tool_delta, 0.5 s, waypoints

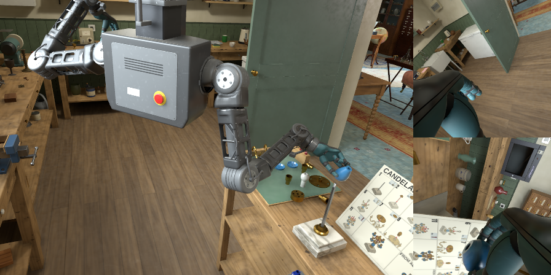R 560 632 988, 35 35 -87, 91 11 41, 44, tips 16 16 124, 24 76 125, 6 74 125, -10 43 56. L -450 290 1551, 0 100 0, -44 0 -90, 96, tips 15 12 123, 21 -106 124, 4 -106 125, -13 -107 122. Base. Camera 861, 3 46 89, 100 -6 0

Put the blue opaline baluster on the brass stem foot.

R417371552535450516486t500520496i499490499m500490497r500500500 L500500500 B500500500
